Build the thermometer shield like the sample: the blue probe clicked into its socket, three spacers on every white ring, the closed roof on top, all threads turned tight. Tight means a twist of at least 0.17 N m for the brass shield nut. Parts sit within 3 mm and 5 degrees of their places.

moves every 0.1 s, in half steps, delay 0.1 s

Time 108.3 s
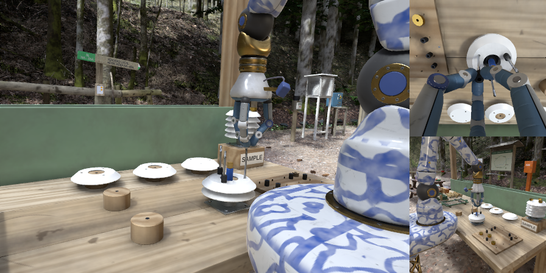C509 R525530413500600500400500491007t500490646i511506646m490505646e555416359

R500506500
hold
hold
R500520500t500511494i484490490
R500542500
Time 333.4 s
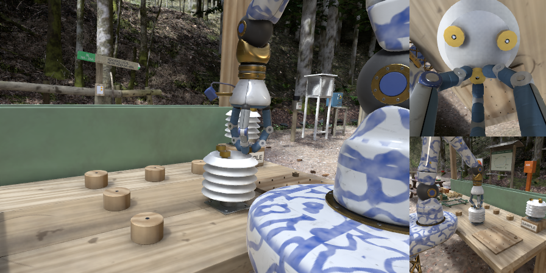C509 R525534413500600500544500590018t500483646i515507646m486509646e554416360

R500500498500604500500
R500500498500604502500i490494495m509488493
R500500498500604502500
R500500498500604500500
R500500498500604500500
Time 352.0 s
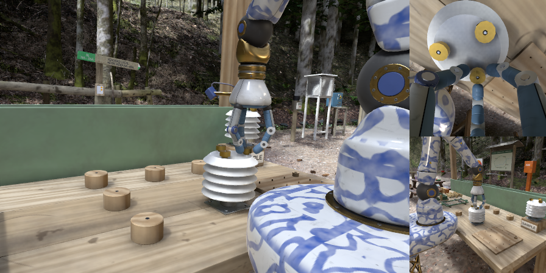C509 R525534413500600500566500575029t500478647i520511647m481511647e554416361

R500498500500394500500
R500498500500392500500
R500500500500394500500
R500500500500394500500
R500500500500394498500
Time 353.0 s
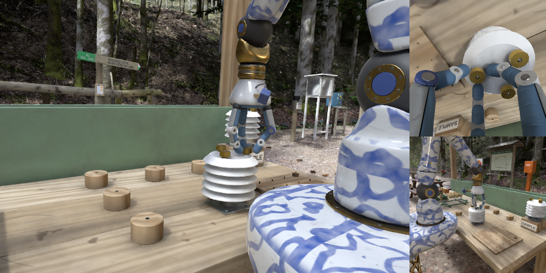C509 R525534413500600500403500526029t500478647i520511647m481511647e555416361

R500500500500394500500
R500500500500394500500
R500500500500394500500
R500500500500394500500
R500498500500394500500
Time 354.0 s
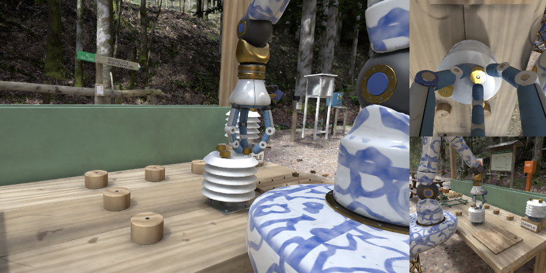C509 R525533413500600500518500402029t500478647i520511647m481511647e556416362

hold
hold
hold
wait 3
Rt500505500i495498500m504497500
hold
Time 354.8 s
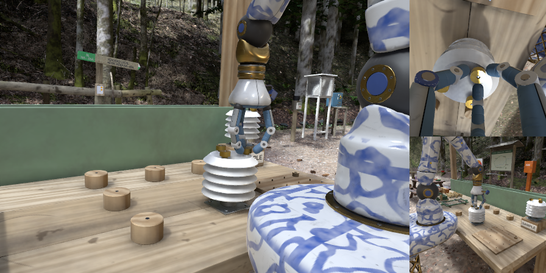C509 R525534413500600500527500404028t500478647i520511647m481511647e556416362

Rt500505500i495498500m505497500
Rt500505500i500500499m505497500
Rt500501499i498498499m501499499
Rt500505497i492495496m506496496
Rt500508496i487493494m510494494
Ri489493495
R500500500500524500500
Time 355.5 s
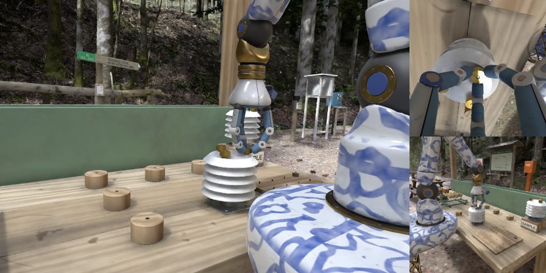C509 R525534413500600500527500404019t500483646i516509647m486508646e556416362

R500500500500568500500i490494495
R500500500500600500500
R500500500500608500500
R500500500500608500500t500509496i487494494m510493494
R500500500500608500500t500510495i486493493m512492493
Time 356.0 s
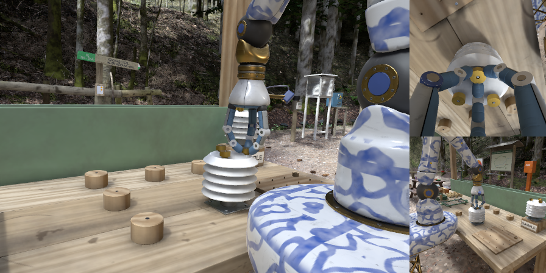C509 R525534413500600501454501411018t500483646i516509646m486509646e556416362

R500500500500610502500t500511495i485493493
R500498498500610502500
R500498498498610500500i486493493
R500500500498610500500m512492493
R500500500500608500500
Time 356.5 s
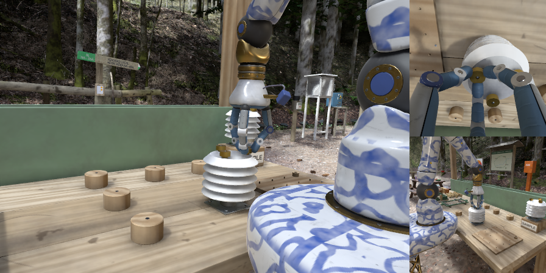C509 R525534413500600500400500494018t500483646i515509646m486508646e555416361

R500498498500608500500
R500498498500610500500
R500500500500610500500
R500500500500610502500
R498498498500610502500
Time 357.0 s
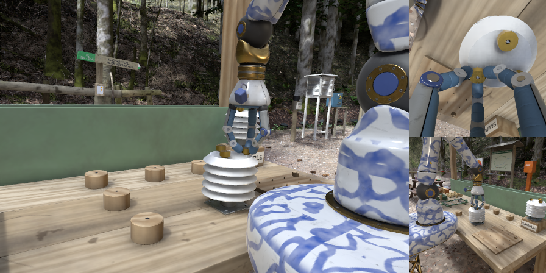C509 R525534413500600500444500583018t500483646i515509646m486508646e554416361

R498498498500610500500
R498498500500608500500i488491493m513491493
R500498500500608500500
R500498500500608500500
R498498500500610500500
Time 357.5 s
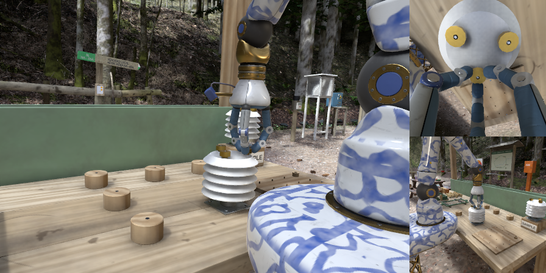C509 R525534413500600500543500590018t500483646i515509646m486508646e554416361

R498498500500610500500
R500498500500610500500
R498498500502608500500
R498498500502608500500
R500498500500610500500
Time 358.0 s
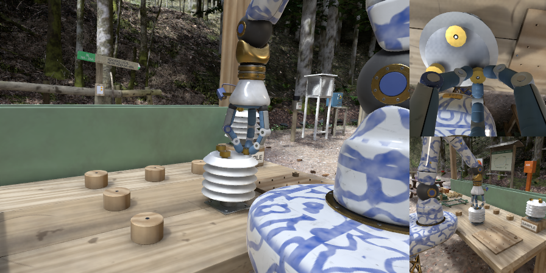C509 R525534413500600500600500510018t500484646i515509646m486508646e553416360

R500498500500610500500
R500498500500608500500
R500498500500584500500
R500498502500542500500
Rt500509495i489494494m509492494
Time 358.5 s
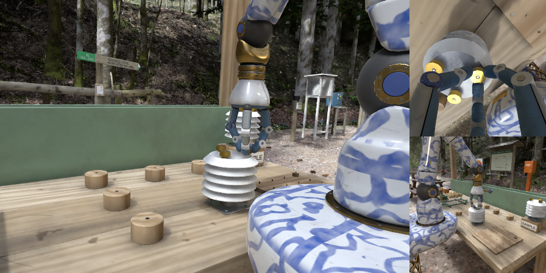C509 R525534413500600500570500428018t500483646i515509646m486508646e553416360

Rt500508497i491495496m508493496
Rt500509496i489494495m509492495
R500498500500498500500t500504498i495497497m505496497
R500500500500494500500t500500499i500499500m501500500
R500500500500488500500t500499500i501500500m500501500
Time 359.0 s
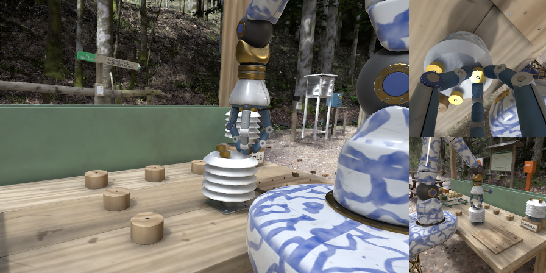C509 R525534413500600500569500428019t500483646i516510647m485508647e553416360

R500498500500480500500t500499500i501500500m499501500
R500498500500458500500t500498500i502500500m498501500
R500500500500424500500t500497500i502501500
R500500500500402500500t500497500i502501500m498501500
R500500500500396500500m498501500
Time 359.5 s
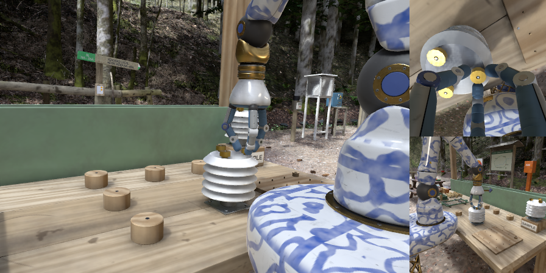C509 R525534413500600500594500465025t500479646i518510647m483510647e553416360

R500500500500396500500
R500500500500394500500m498501500
R500500500500394500500
R500500500500394500500
R500500500500396500500
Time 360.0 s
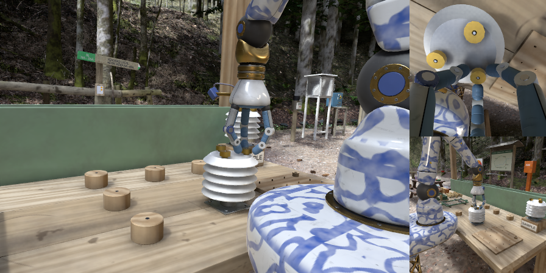C509 R525534413500600500580500560028t500478647i519511647m481511647e554416361

R500500500500396500500
R502498500500396500500
R500498500500394500500
R500500500500394500500
R500500500500396500500
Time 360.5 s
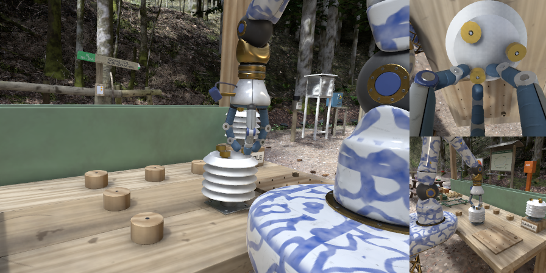C509 R525534413500600500493500600029t500478647i519511647m480511647e554416361

R500500500500396500500
R500500500500396498500
R500500500500394498500
R500500500500394500500
R500500500500396500500
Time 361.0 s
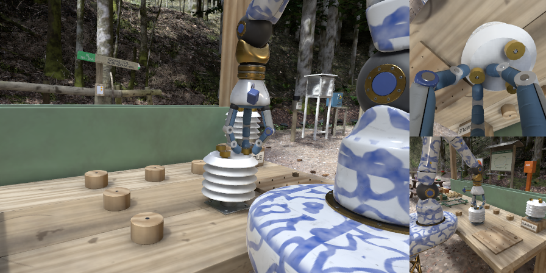C509 R525534413500600500413500549029t500478647i519511647m480511647e555416361

R500498500500396500500
R500498500500394500500
R500500500500394500500
R500500500500396500500
R500500500500396500500
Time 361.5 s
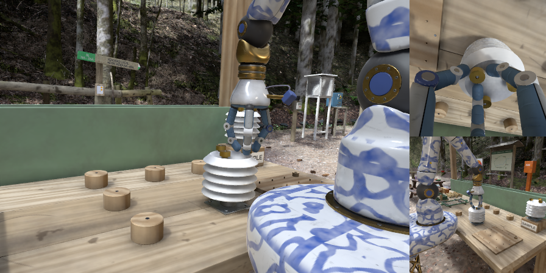C509 R525534413500600500412500453029t500478647i519511647m480511647e555416361

R500500500500420500500
R500500500500462500500
hold
hold
Rt500503500i497498500m503498500
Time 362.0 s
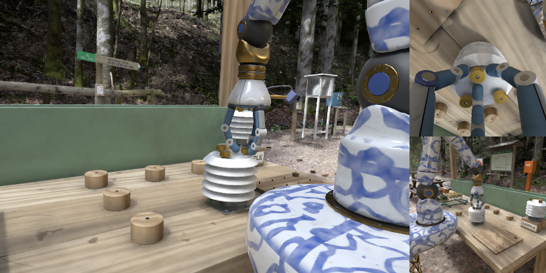C509 R525534413500600500442500418029t500478647i519511647m480511647e556416362

Rt500505500i495497500m505497500
Rt500505500i495497500m505497500
Rt500500499i494497500m505497500
Rt500499499i499499499m505497499
Rt500504499i496497498m503498498
Rt500508498i492495495m507496496
Ri491495496
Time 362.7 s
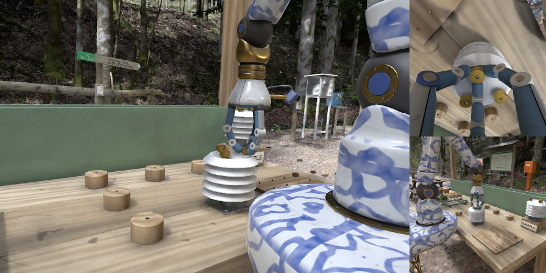C509 R525534413500600500442500418020t500481647i516509647m485508647e556416362

R500500500500506500500
R500500500500544500500
R500498500500584500500
R500498500500602500500i490496496m507495496
R500500500500604500500t500507497i489495495m508494495
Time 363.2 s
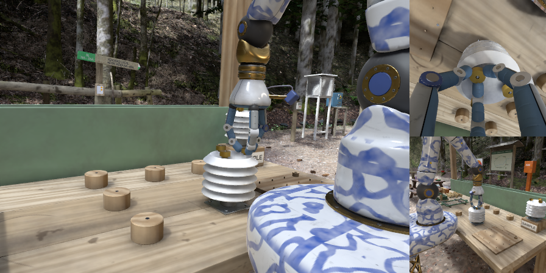C509 R525534413500600500409500458019t500482647i516508647m486509647e555416361

R500500500500604500500t500508497m509493495
R500498500500604500500i488495494
R500498500500606500500
R500500500500606500500
R500500500500604500500
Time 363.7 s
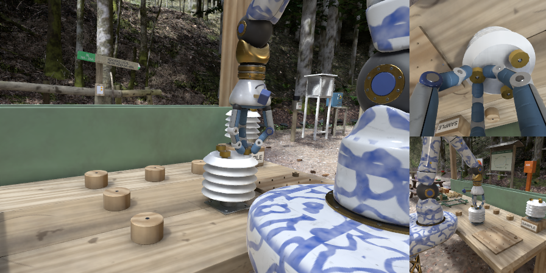C509 R525534413500600500411500545018t500482647i515508647m486508647e555416361

R500498500500604500500
R500498500500606502500
R500498500500604502500
R500498500500604500500
R500500500500606500500
